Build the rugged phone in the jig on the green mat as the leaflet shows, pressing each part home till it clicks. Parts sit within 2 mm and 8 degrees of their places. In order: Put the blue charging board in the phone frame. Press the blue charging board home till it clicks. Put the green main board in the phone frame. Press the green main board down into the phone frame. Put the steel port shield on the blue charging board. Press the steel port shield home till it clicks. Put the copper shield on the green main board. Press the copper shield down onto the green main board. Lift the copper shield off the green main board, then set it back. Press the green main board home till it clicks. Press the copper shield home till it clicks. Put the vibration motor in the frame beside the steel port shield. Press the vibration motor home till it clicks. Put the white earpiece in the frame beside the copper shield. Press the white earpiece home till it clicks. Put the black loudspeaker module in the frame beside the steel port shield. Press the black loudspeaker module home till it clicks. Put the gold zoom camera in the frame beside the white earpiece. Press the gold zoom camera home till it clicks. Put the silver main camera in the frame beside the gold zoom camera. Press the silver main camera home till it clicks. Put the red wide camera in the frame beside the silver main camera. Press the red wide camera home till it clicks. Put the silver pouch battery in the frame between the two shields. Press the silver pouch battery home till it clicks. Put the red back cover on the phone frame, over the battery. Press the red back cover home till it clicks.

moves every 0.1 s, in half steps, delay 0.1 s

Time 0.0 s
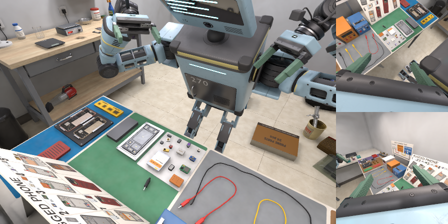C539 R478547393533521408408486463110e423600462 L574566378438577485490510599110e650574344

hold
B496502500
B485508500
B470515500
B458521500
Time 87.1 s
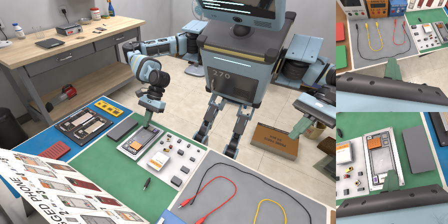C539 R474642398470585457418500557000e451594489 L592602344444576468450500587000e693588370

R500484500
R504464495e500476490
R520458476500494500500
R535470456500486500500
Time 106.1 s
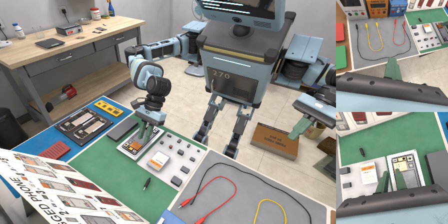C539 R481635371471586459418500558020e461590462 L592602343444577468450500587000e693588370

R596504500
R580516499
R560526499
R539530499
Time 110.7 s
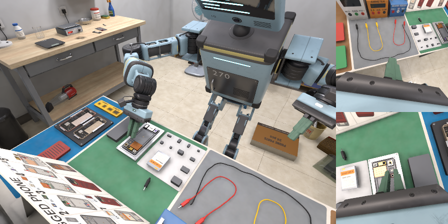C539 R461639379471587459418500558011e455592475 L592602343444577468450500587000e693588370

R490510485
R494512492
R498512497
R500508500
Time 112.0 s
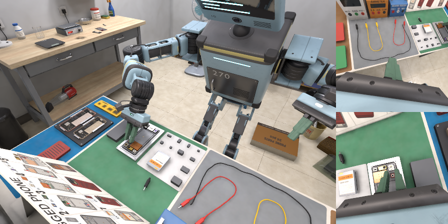C539 R459641376471587459418500557016e455593473 L592602343444577468450500587000e693588370

hold
R499500498500500500484
hold
hold
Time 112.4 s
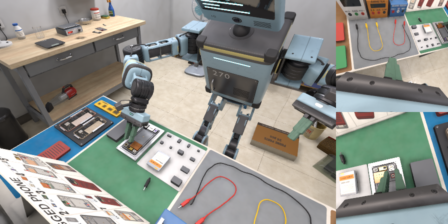C539 R459641376471587459418500558009e455592473 L592602343444577468450500587000e693588370

hold
R500504500
R500512500
R500518500
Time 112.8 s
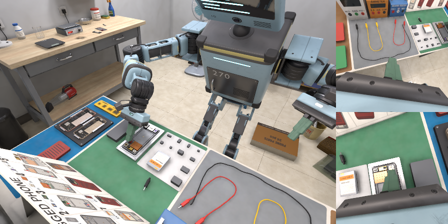C539 R459641376471587459418500557000e455593473 L592602343444577468450500587000e693588370

R500520500
R500526503500500500500
R498532501
R498534501
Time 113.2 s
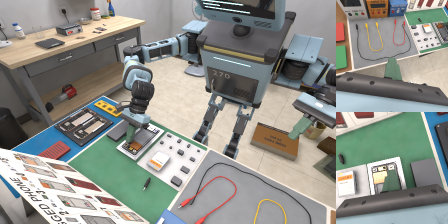C539 R459642376470585457418500558000e455594474 L592602343444576468450500587000e693588370

R498536501
hold
hold
R498522501
R498508501
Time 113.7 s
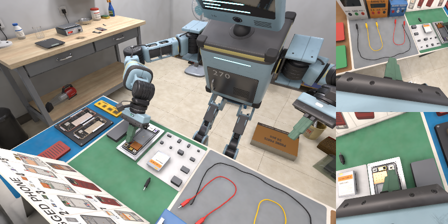C539 R459642376470585457418500558000e455594474 L592602344444576468450500587000e693588370

R500486500
R505466497
R523456484e506472481
R542470470
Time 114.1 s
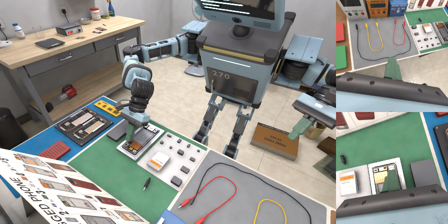C539 R460638375471586459418500558000e456591472 L592602343444577468450500587000e693588370

R562486453
R579498441500500500540
R587498436498500501540
R583500438498500501540
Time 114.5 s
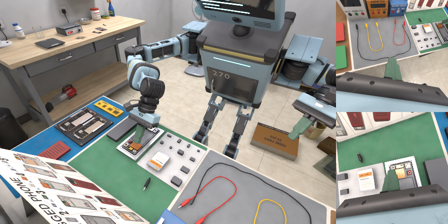C539 R474635365471586459418500557012e463590457 L592602343444577468450500587000e693588370

R573512448498500501540
R555524460500500500533
R534528476500500500500
R520526486
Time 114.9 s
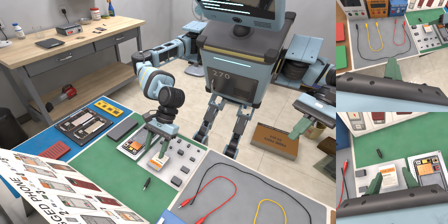C539 R488638355471586458418500558067e472592447 L592602343444577468450500587000e693588370

R508516494
hold
hold
hold
hold
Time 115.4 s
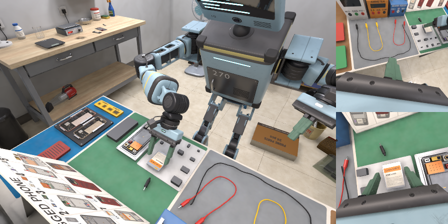C539 R490641353471586458418500558067e473593446 L592602343444577468450500587000e693588370

R500508500
R500516500
R500518500
R500514500
R500508500
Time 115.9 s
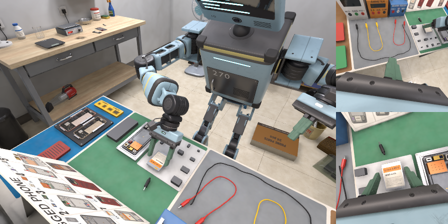C539 R490644353471586458418500558067e473595446 L592602343444577468450500587000e693588370

hold
hold
R498500501500500500488
hold
hold
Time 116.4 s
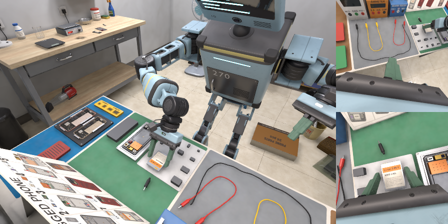C539 R490644353471586458418500558067e473595446 L592602343444577468450500587000e693588370

hold
hold
hold
hold
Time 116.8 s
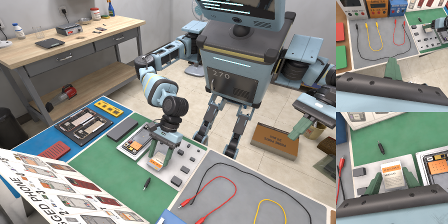C539 R490644353471586458418500558057e473595446 L592602343444577468450500587000e693588370

hold
R500500500500500500496
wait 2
R500490500
R500476500e499480498
R500462503
R495458511
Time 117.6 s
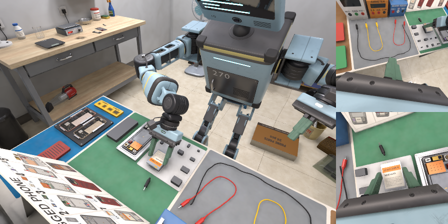C539 R490640354471586458418500558057e472592446 L592602343444577468450500587000e693588370

R487466529
R478480548
R468492569
R462498584
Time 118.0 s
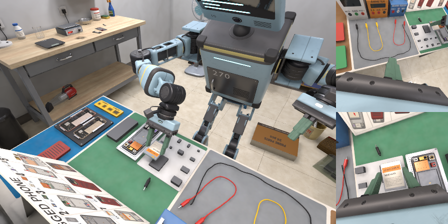C539 R485635363470586458418500557057e465590455 L592602343444577468450500587000e693588370

R459502591
R460504588
R466508576
R474514560e476500559
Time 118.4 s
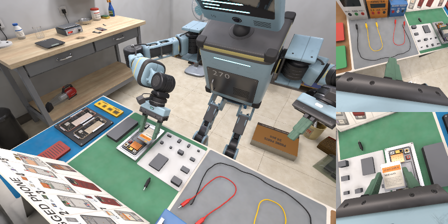C539 R477636382470586458418500557057e456591472 L592602343444577468450500587000e693588370

R482518540
R489518523
R497512510
hold
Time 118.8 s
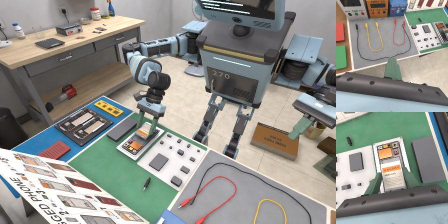C539 R474639388470586458418500557057e453592479 L592602343444577468450500587000e693588370

R500500500
hold
R499500498
R493502490
R488504484
R488508484
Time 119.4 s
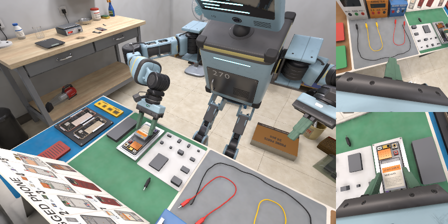C539 R473639386470586458418500558057e454592478 L592602343444577468450500587000e693588370

R491512487
R495516493
R499514498
R500508500
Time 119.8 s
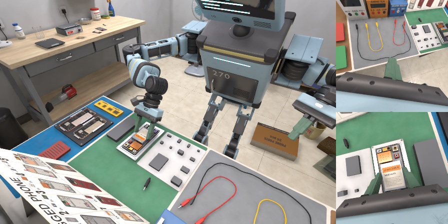C539 R472642384470586458418500557057e454593477 L592602343444577468450500587000e693588370

R500502500500500500510
R500500500500500500505
hold
R500494500
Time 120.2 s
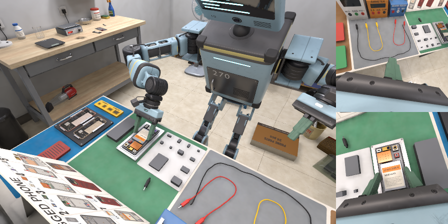C539 R472643384470586458418500557062e454594477 L592602343444577468450500587000e693588370

R500488500
R499490498
R499496498
hold
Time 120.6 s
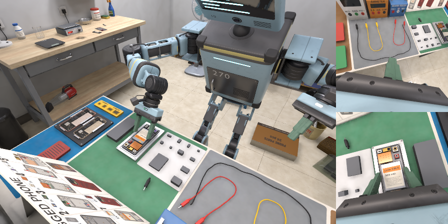C539 R472641384470586458418500558062e454593477 L592602343444577468450500587000e693588370

hold
R500500500500500500476
hold
hold
hold
